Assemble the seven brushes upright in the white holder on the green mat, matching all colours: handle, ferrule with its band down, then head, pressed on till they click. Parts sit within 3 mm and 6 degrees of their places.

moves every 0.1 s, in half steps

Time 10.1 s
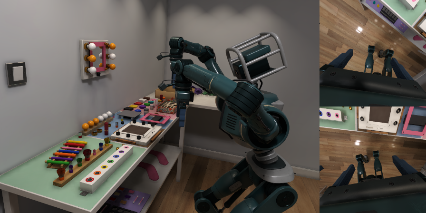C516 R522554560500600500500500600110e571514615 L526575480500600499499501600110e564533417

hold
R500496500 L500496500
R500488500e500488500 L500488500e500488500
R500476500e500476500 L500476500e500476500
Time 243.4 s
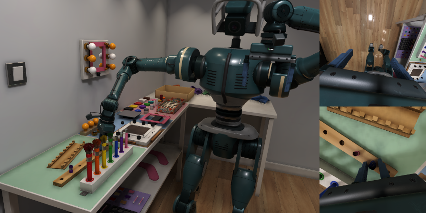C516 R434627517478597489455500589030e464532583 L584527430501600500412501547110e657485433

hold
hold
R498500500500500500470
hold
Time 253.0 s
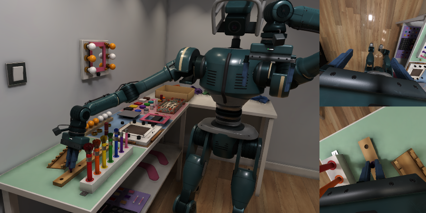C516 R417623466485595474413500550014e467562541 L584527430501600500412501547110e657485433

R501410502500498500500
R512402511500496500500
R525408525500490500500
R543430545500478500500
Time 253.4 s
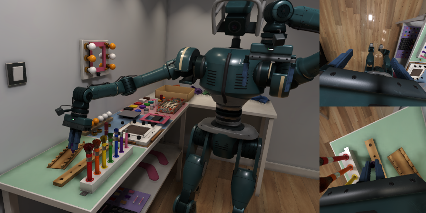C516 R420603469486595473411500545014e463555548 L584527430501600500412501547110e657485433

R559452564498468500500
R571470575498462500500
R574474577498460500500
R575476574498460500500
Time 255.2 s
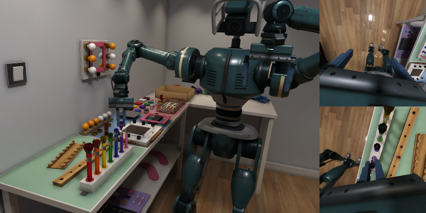C516 R462592504504595471401499483014e468510588 L584527430501600500412501547110e657485433

R502502500500500498500
R504506501
R503512503
R502518500
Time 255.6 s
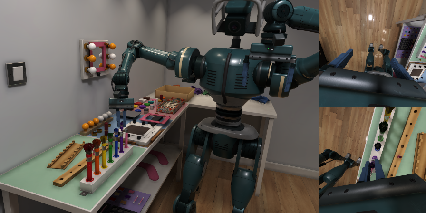C516 R462594504505596471401500483014e468510588 L584527430501600500412501547110e657485433

R500520500
R500522500
hold
R500508502
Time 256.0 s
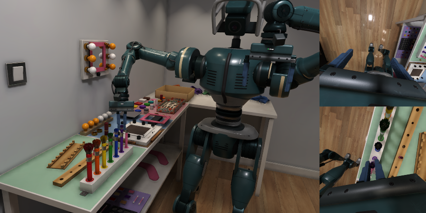C516 R462597504505595470401500483014e467512587 L584527430501600500412501547110e657485433

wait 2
R500512502
R500520502
R500530502
R501538502
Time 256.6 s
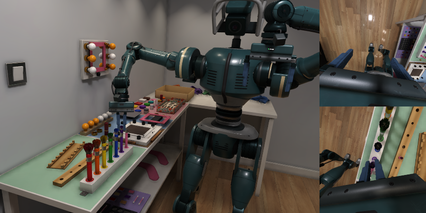C516 R462598504505595470401500483014e467513587 L584527430501600500412501547110e657485433

R501534502
R501532504
hold
hold
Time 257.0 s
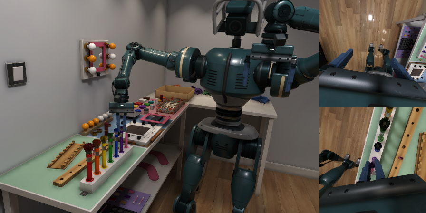C516 R462598504504595469401499483014e467513587 L585527430501600500412501547110e657485433

R501518504
R501506504
R500502502
R500502502502500499510
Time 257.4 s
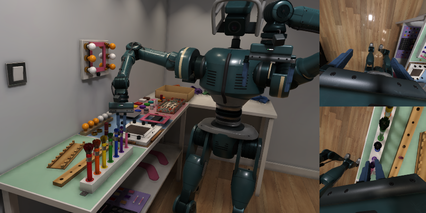C516 R462598504505595470401500483014e467513587 L584527430501600500412501547110e657485433

R501502502502500500508
hold
hold
R500496500
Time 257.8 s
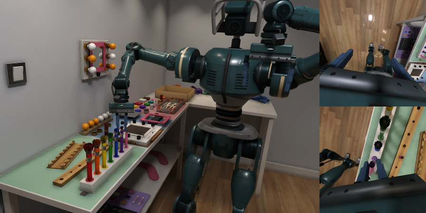C516 R462598504505596471401500483022e467513587 L584527430501600500412501547110e657485433

R500484500
R496470499
R486458499
R471458499502504499500
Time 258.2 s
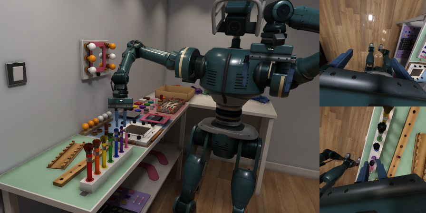C516 R461592504505596471401500484022e468510588 L584527430501600500412501547110e657485433

R441486498504506499500
R418518497504510501500
R410546499502510500500
R413558502500508500500
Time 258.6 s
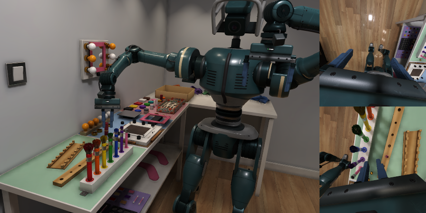C516 R444596504503596473401501490022e466517586 L584527430501600500412501547110e657485433

R423568504498506500500
R434574503496506501500
R452580501
R469580501
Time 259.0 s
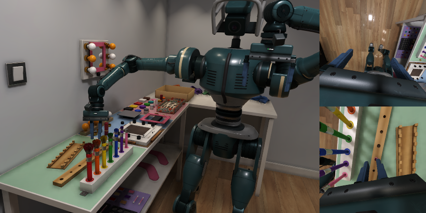C516 R432612505503596471400501493022e464530582 L584527430501600500412501547110e657485433

R485564501500502502500
R496546501
R500524500
hold
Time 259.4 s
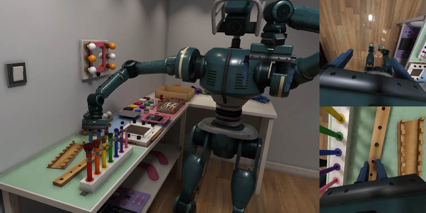C516 R431620505502596471400500494022e464537580 L584527430501600500412501547110e657485433

hold
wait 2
R499506498
R499514496
R499530498
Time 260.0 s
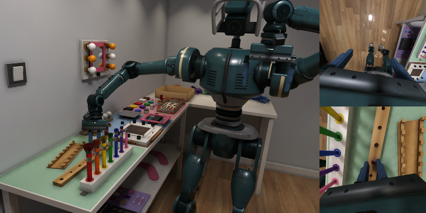C516 R431621504502596471400500494022e464538580 L584527430501600500412501547110e657485433

R498542500
R500534500
R500516500
R500504500
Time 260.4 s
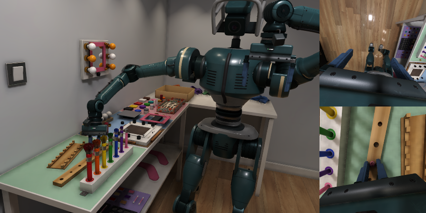C516 R430627504502596471400500494022e464542578 L584527430501600500412501547110e657485433

hold
hold
R500500500500500500478
hold
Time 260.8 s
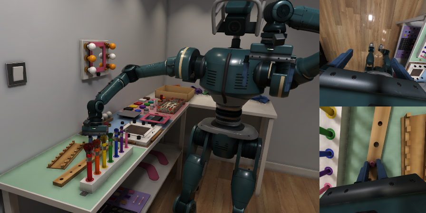C516 R431628504502596471400500494018e464543578 L584527430501600500412501547110e657485433

hold
hold
hold
hold
R500480500
